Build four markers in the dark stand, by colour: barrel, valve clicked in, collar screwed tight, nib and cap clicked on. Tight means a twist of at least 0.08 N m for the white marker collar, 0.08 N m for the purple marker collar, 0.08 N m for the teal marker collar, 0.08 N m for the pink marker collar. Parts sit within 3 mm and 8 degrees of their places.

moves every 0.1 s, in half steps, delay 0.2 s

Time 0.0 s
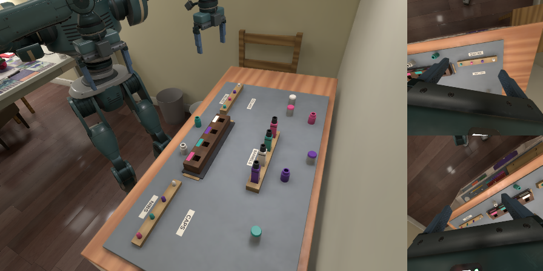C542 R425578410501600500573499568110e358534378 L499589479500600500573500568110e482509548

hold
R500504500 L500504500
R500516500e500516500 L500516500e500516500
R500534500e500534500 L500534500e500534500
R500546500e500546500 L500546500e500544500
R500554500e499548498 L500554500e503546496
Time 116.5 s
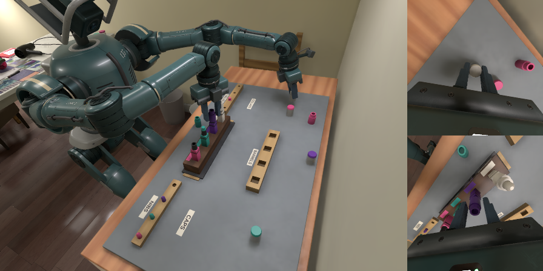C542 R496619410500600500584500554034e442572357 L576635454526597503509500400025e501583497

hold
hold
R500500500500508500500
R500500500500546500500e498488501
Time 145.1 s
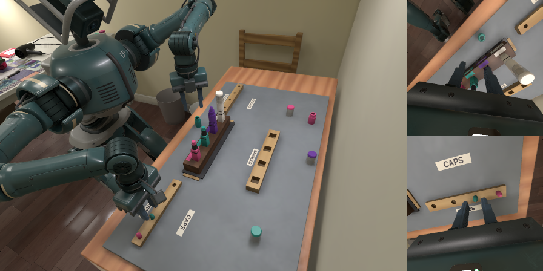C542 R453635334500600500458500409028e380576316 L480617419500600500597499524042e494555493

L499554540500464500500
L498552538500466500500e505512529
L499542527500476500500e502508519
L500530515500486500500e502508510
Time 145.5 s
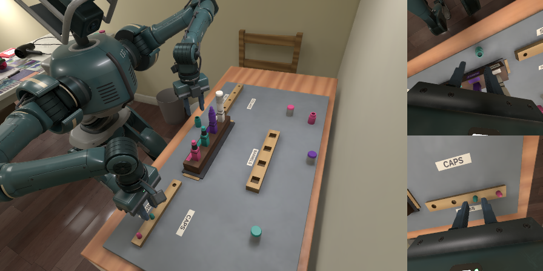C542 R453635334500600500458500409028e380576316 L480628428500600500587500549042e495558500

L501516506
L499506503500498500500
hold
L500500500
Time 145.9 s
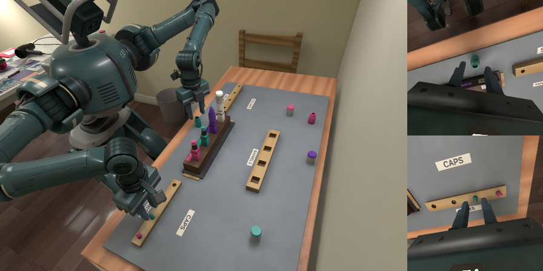C542 R453635334500600500458500409028e380576316 L480634431500600500582500557042e496560502

R500502500500502500495 L502502499500500500495
R500508500 L502510499
R499516498 L502522499
R499520498 L500530500
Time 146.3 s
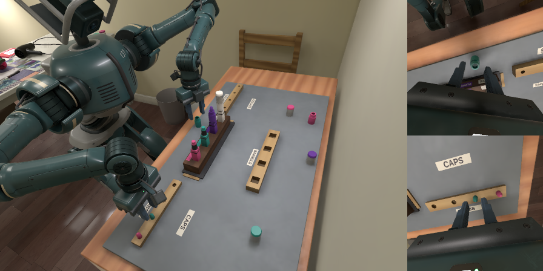C542 R453635334500600500458500409026e380576316 L480634431500600500582500558040e496560502

R500522500 L500536500
R498520501 L500532500
R498516501 L500526500
R500510500 L500514500
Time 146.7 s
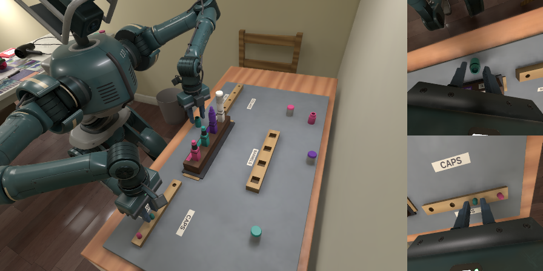C542 R453639333500600500457500410023e380578316 L480641431500600500582500558037e497564500

hold
hold
R500500500500498500477 L500500500500500500476
hold
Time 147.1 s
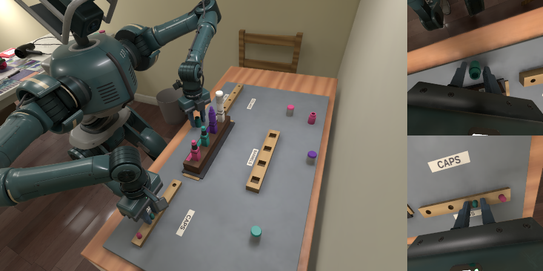C542 R452641333500600500457500410023e380578316 L480643430500600500582500558037e497564500

hold
hold
hold
hold
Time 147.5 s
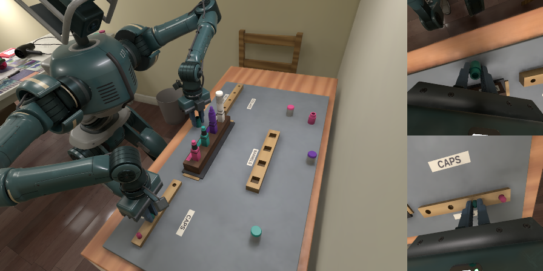C542 R452641333500600500458500409010e380578316 L480643430500600500582500558024e497564500

R500496500 L500498500
R500482500e501488502 L501484497
R500466500 L502470495500496500500
R500460500 L501462488500484500500
R500464500 L503462483500472500500e490474489
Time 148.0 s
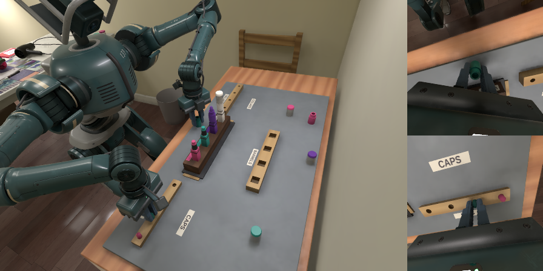C542 R453639333500600500458500409010e380576316 L481641430500600500582500558024e497563500

R502478499 L505460478502466499500
L508458474500464500500
R500498500 L507458472500462500500
L505460473500462500500
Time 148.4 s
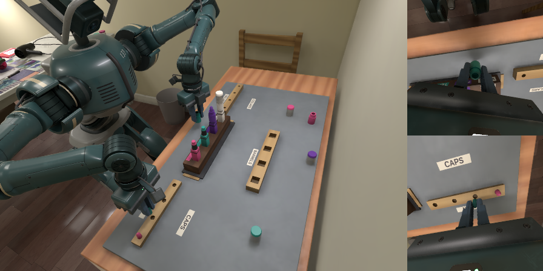C542 R453632333500600500458500409010e379575316 L481633426500600501568499573024e495558497

L505458473500462500500
L505458473500462500500
R500502500 L507456472500462500500e485472478
L507458472500462500500e484470479
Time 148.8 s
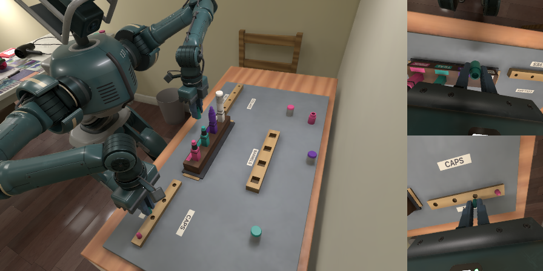C542 R452632333500600500458500409010e379575316 L482625421500600500548500588024e494555494

L508458474499462498500
L506458475499462498500
L505458473500462500500
L507460472500462500500
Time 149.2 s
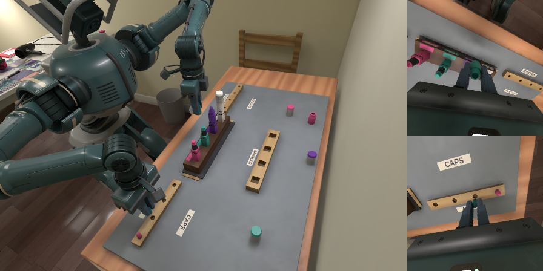C542 R452633333500600500458500409010e379575316 L484616416500600500521500598024e490549490

L506464471500462500500
L506470471500462500500
L507482472500462500500
L508490474500462500500e486488474
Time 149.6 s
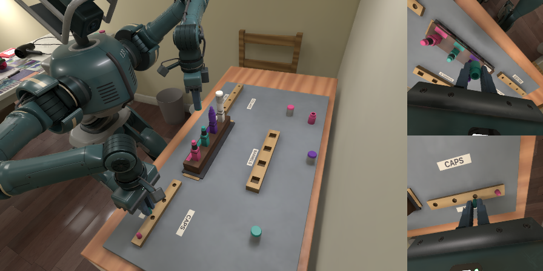C542 R452633334500600500458500409010e379575316 L485606409500600500490500599024e487545483

L508498474499462498500
L506502475499462498500
L506508475500462500500
L506512475500462500500
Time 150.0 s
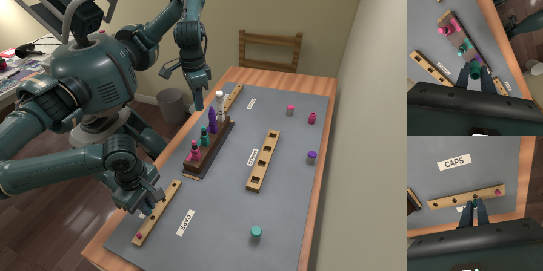C542 R452632333500600500458500409010e379575316 L487604403500600500462500593024e484543477

L505514473500462500500
L506514475500462500500
L505514478499464498500e488500475
L504516480499468498500e488498479
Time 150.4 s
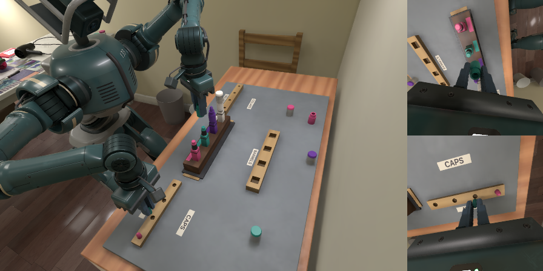C542 R452633333500600500458500409010e379575316 L488607398500600501438499578024e483544472

L504522485500478500500
L503528492
L503520496500498500500
hold
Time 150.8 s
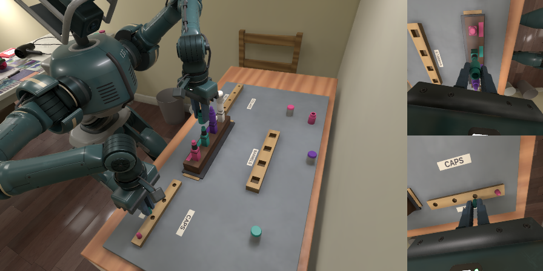C542 R452632333500600500458500409010e379575316 L489611394500600501423500564024e482545468

hold
L498506501
L498514501
L498518501
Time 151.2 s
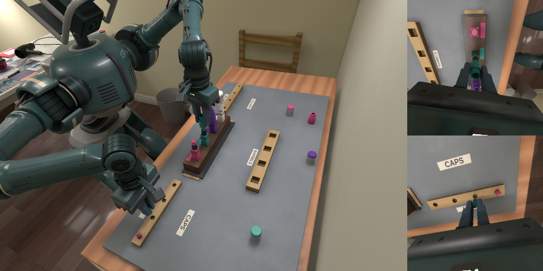C542 R453633333500600500458500409010e379575316 L489613394500600500423500564024e482545468

L498516501
L500512500
L500510500
L500510500
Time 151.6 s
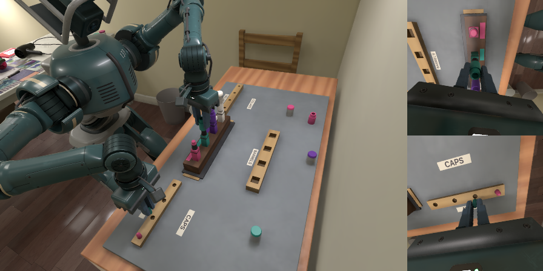C542 R453633333500600500458500409010e379575316 L489616394500600501423500564024e483547467

L500510500
hold
hold
hold
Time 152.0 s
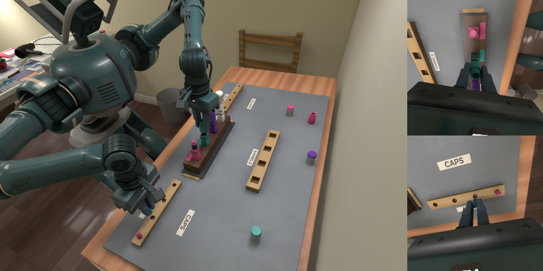C542 R453633333500600500458500409010e379575316 L489618394500600500423500564024e483547467

L500504500
L500508500
L500510500
L500510500500506500500
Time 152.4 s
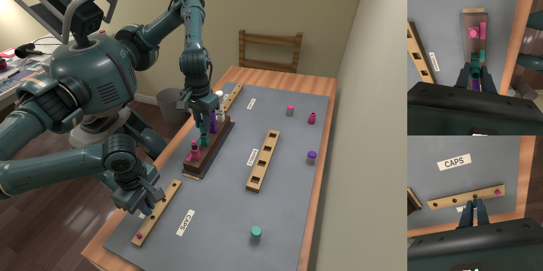C542 R453633333500600500458500409010e379575316 L489619394500600500423500564024e483548467

L500508500500544500500e507510501
L500508500500584500500e512516503
L500508500501606502500e515522504
L500508500501608502500e518528505
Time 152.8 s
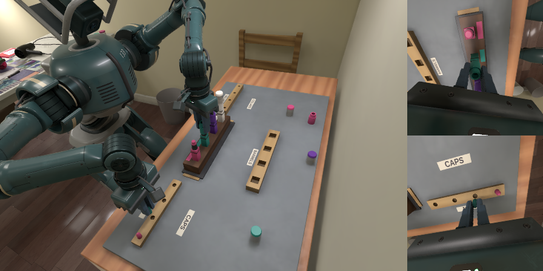C542 R452632334500600500458500409010e379575316 L489619394501600500446500584024e485549467

L500508500501608502500e516526506
L500506500501610502500e515526504
L500506500501612502500
L500506500500610500500e512524503
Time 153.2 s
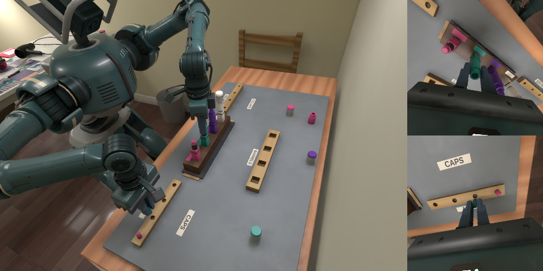C542 R452633334500600500458500409010e379575316 L489619394500600500511500599024e487553468

L501506502501610502500
L501506502501610502500e510520502
L500506500501610502500
L500506500500610500500
